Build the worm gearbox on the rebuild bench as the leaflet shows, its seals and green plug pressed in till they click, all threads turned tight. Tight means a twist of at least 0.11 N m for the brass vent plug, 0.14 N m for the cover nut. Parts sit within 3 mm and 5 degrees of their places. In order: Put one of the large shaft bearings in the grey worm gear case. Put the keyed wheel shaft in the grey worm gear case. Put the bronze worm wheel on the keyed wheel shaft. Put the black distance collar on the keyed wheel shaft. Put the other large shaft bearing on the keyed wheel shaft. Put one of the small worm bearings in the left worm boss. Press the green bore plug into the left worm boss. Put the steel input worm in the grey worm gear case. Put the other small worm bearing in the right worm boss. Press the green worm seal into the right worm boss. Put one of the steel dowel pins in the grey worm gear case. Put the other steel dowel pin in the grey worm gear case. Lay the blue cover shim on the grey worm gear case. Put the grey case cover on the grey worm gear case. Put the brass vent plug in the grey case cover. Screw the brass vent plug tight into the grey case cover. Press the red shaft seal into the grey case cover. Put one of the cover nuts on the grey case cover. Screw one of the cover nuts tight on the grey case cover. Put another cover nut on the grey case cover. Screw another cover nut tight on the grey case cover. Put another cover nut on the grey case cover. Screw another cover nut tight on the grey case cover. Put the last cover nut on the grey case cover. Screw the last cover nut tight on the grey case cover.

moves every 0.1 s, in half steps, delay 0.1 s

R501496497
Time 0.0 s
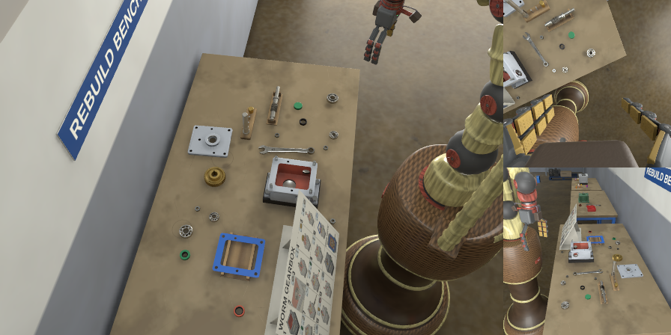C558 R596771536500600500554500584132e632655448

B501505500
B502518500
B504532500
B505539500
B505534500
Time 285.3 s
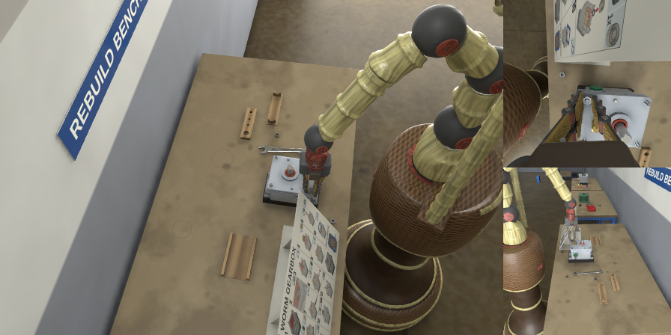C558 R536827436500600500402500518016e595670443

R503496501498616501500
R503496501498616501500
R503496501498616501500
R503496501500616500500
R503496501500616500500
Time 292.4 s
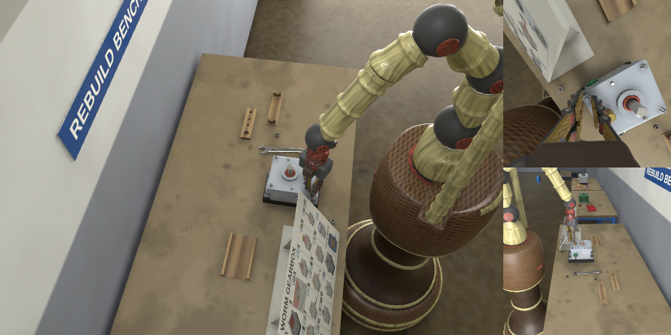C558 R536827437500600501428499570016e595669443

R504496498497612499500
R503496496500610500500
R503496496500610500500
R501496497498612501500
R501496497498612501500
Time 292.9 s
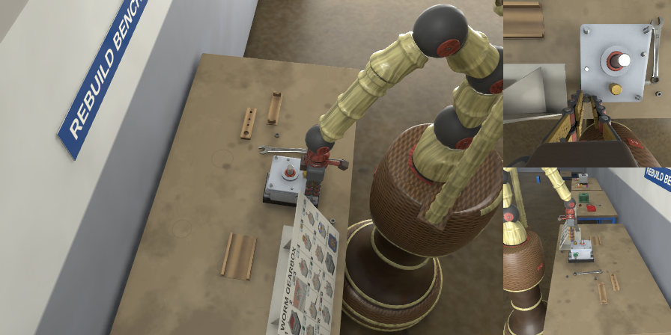C558 R537827436500600501524499597016e595670442

R502496499498612501500
R500496500498610501500
R500496500498610501500
R500496500501612502500
R501496502501612502500
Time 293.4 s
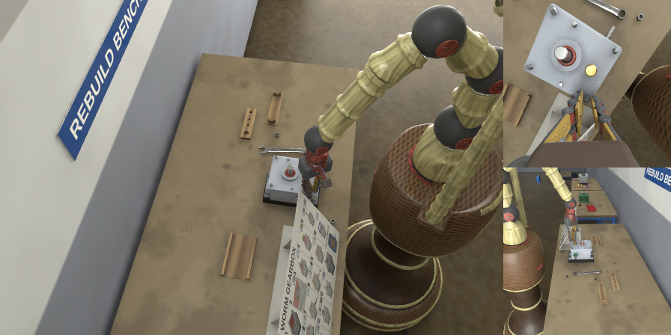C558 R536827435500600500596500528016e594670442

R501496502500612500500
R502496504500604500500
R504496503500566500500
R503496501500526500500
hold
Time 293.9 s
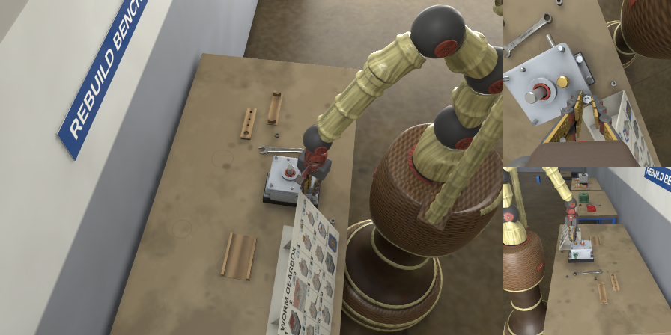C558 R535827435500600500582500443018e594670442

hold
R502496499501504502510
R502496499501504502508
hold
hold
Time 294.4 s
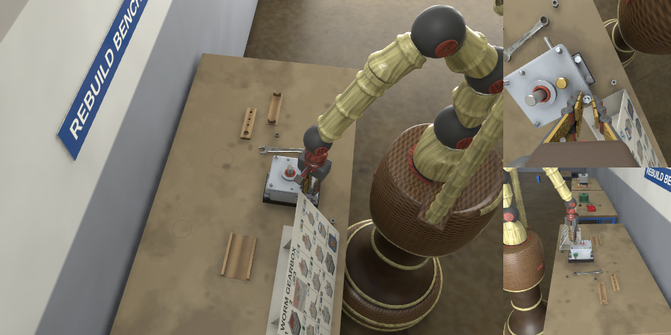C558 R535827435500600500581500441018e594670442

hold
hold
hold
hold
hold
R506466499498498501510
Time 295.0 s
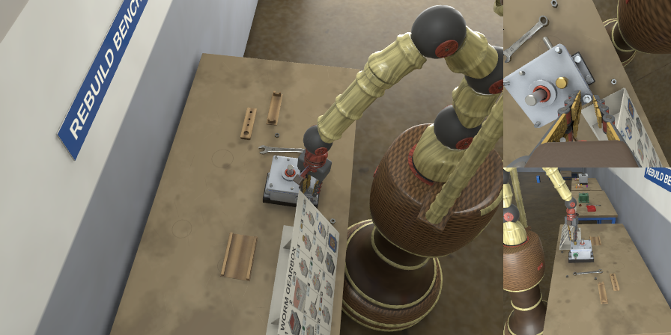C558 R535827435500600501580500440026e594670442

R512438496
R531432487500498500500
R554450473502496499500
R568484461500494500500
R573520459499494498500
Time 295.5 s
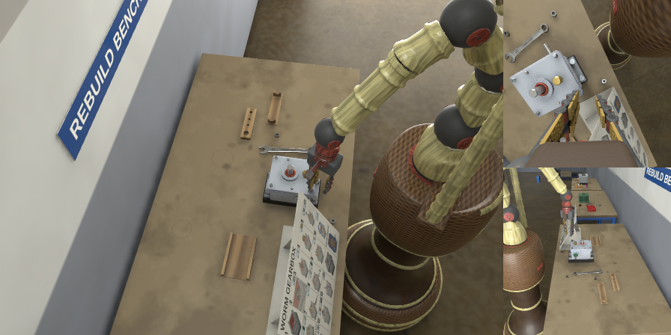C558 R543814431499600501582501442036e607663443

R563564466499494498500
R546596475499494498500
R530614485499492498500
R519614493
R512596496498496501500
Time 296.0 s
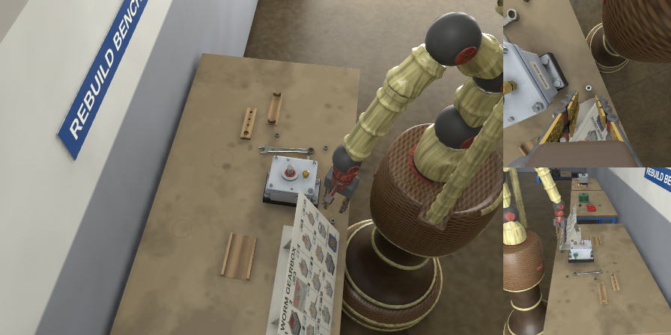C558 R555837423501600501585500447036e600670437

R507570501498496501500
R505536502
hold
hold
R500506500501468502491
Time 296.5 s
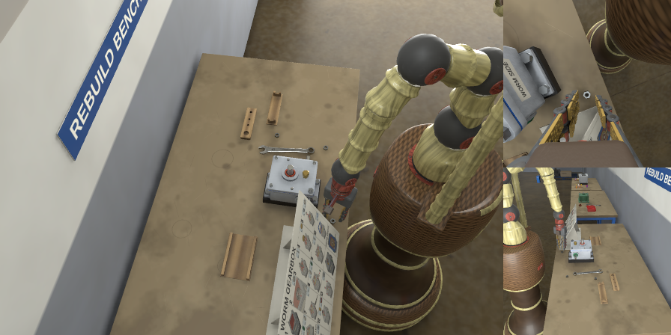C558 R557849423500600500586500449036e587680432

R500518500501434502500
R502522499500420500500
R503522501500422500500
R503520501498444501500
R504518503498468501500
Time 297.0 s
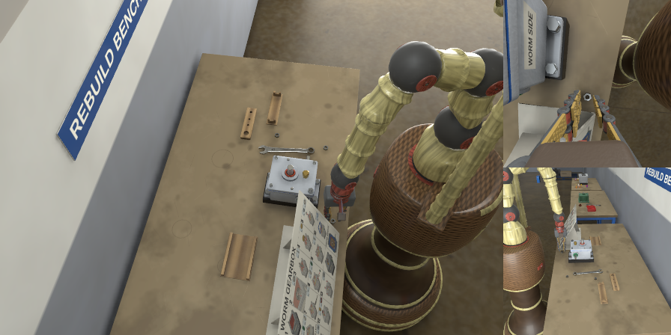C558 R556855423500600500600500506027e583684431

R503520501500486500500
R502520499500496500473
R504514500
hold
hold
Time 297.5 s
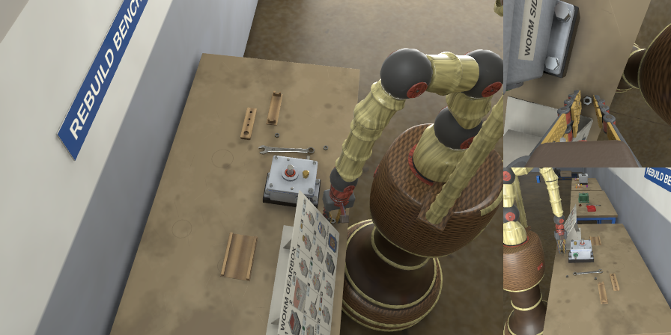C558 R556859423500600500599500516026e579688430

R503502501
hold
hold
hold
hold
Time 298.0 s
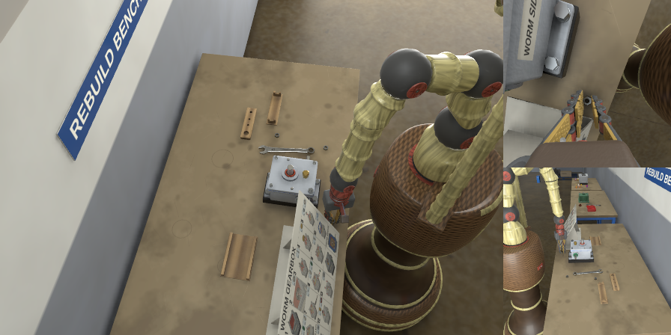C558 R556860423500600500599500516017e579688430

hold
R506470508500484500500
R510438515501462502500
R518414531501434502500
R523408546500408500500
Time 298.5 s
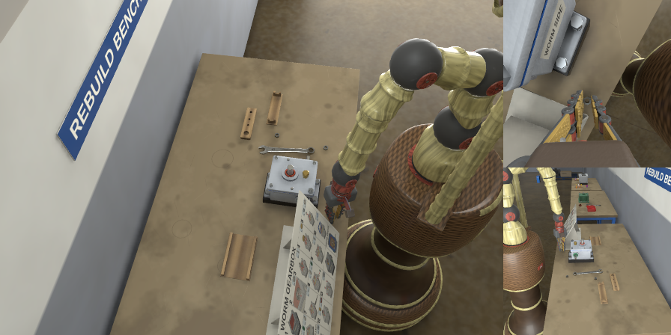C558 R557851425499600500594501535016e584683432

R520412553501398497500
R509418554502396499500
R492428551502396499500
R477436547504396498500
R463442546504396500500
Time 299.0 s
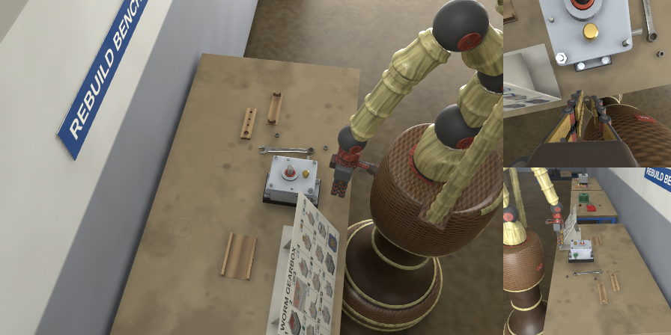C558 R559830439500600499526501597016e604667444

R451446545503396501500
R446450545503394501500
R441452543503390501500
R437454540503388501500
R435458539501388502500
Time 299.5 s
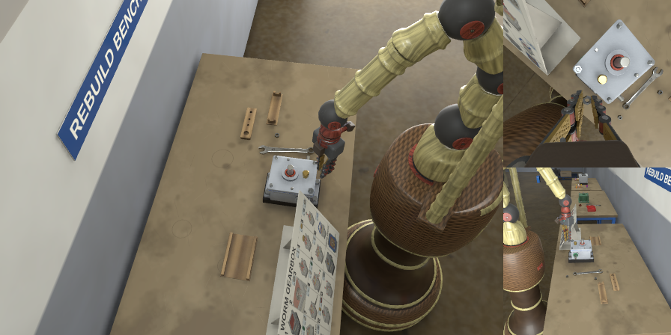C558 R544817450500600500432500573016e608663448

R432462539501390502500
R429466538501390502500
R426470540503388501500
R420476542501388502500
R422496541501390502500
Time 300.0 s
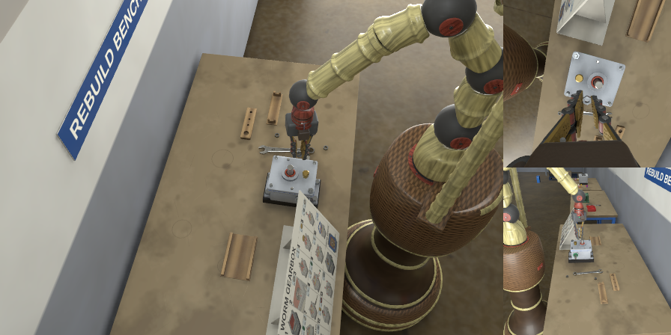C558 R524808461500600500403500478016e600664452

R424522540501394502500
R442544531501406502500
R469560518500422504500
R492550506500448504500
R503522501502476504500
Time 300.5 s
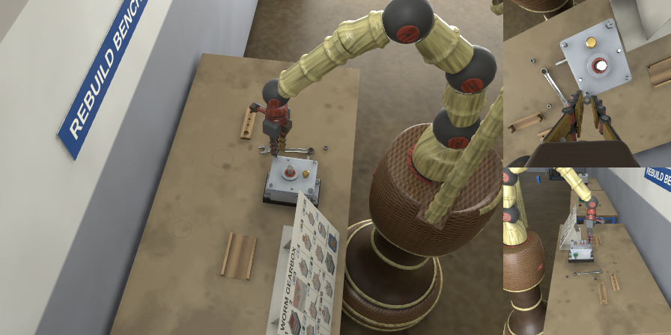C558 R508819469501600499453500412016e582673457

hold
hold
hold
R501498502
R501498502
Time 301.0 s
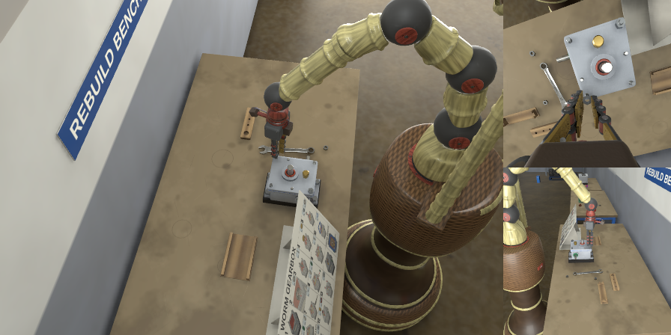C558 R508820469500600500458500409016e581674457

R501498502
hold
hold
hold
R503510501
R503522501500508500500
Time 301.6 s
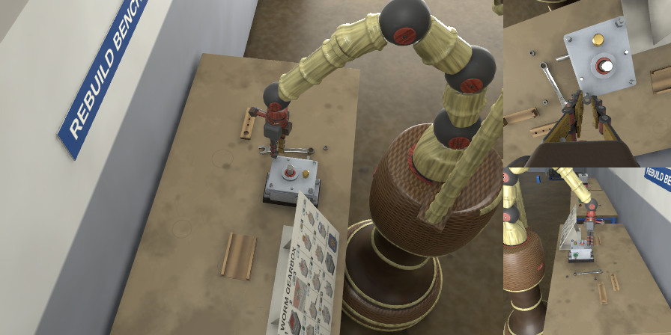C558 R508821470500600500458500409016e581674457

R503520501500550500500
R504508500498594501500
R507500501498614501500
R510500502500618500500
R507502501500620500500
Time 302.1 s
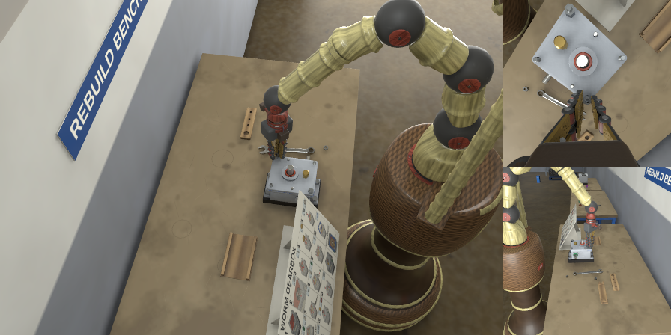C558 R508825470500600500410500457016e578676458

R504502498499620498500
R503504501499618498500
R503504501500618500500
R503504501500620500500
R503502501500620500500
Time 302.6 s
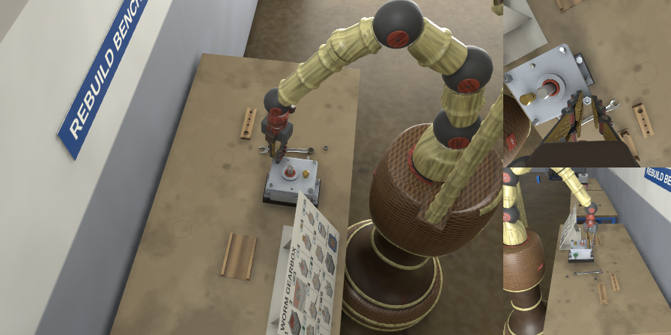C558 R508826470500600500422500563016e578677458

R503502501500618500500
R503502501498618501500
R503502501498620501500
R503502501498620501500
R501502502498620501500
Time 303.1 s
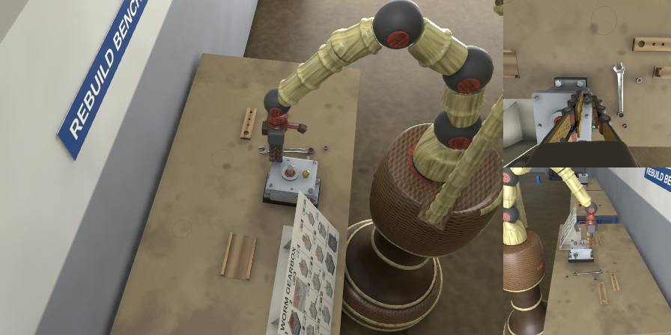C558 R508826469500600500523500597016e577677458

R501502502498620501500
R501502502500618500500
R501502502500618500500
R501502502498620501500
R501502502498620501500
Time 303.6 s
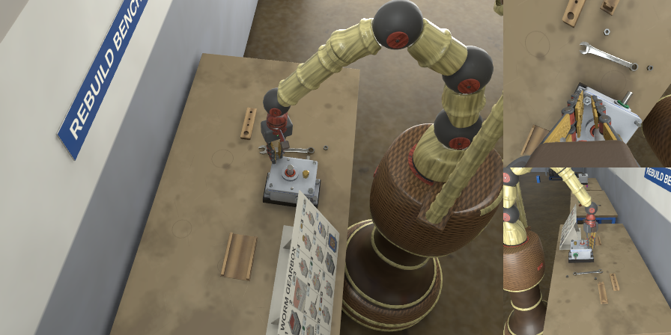C558 R508826469500600500598500522016e577677458

R501502502500620500500
R501502502500620500500
R501500502500618500500
R501500502500618500500
R501500502501620502500
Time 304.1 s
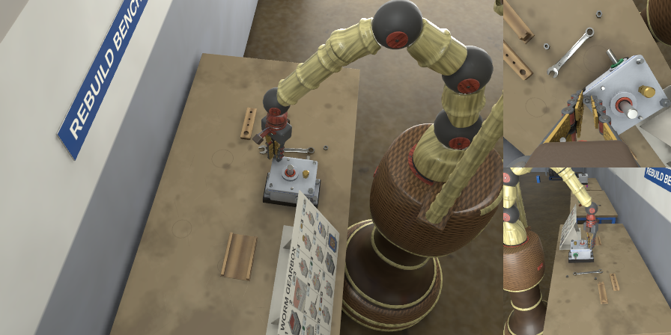C558 R508827469500600500562499422016e577678458

R501500502501612502500
R501500502500570500500
hold
hold
hold
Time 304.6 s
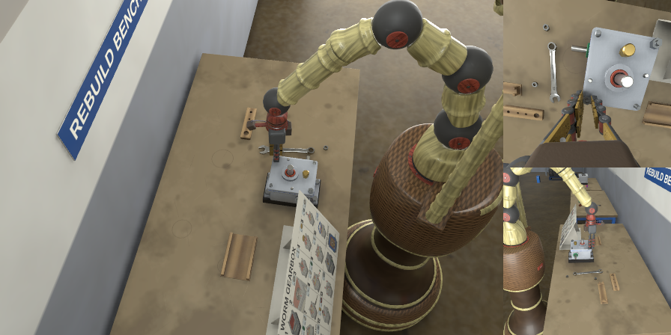C558 R508827470500600500502500400016e577678458

R501500502501500502510
R501500502501500502509
hold
hold
hold
hold
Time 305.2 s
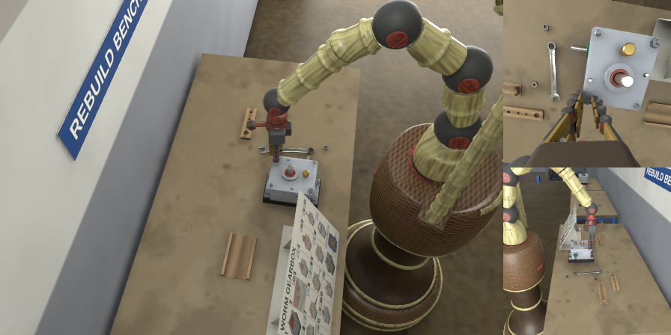C558 R508827470500600500502500400021e577678458

hold
hold
R504496500500474500500
R503496501500428500500
R503496501500396500500
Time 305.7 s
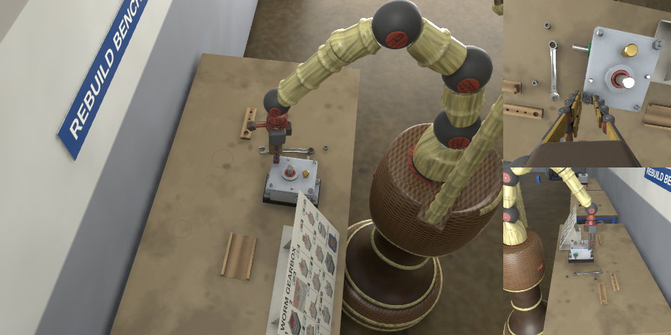C558 R508827470500600500509500400025e577678458

R503498501500384500500
R504498500500384500500
R504496500501384502500
R503496501501384502500
R503496501500384500500
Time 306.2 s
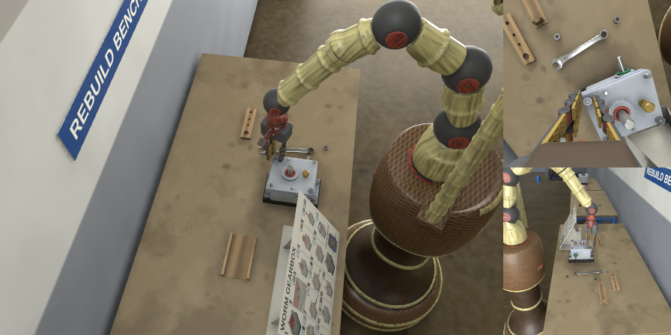C558 R508827470500600500591500458025e577678458

R503496501500384500500
R503496501500384500500
R503496501500384500500
R503498501500384500500
R503498501500384500500
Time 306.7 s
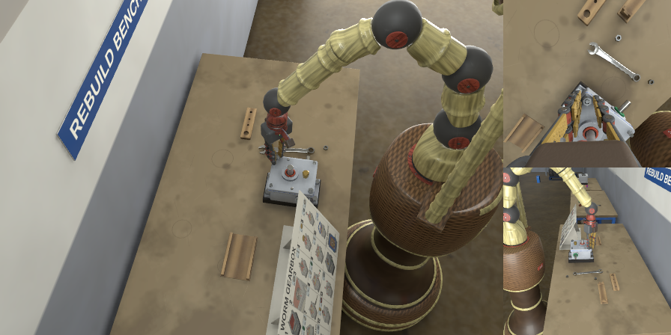C558 R508827470500600500579500561025e577678458

R503496501501384502500
R503496501501384502500
R504496500500384500500
R503496501500386500500
R501496502501386502500
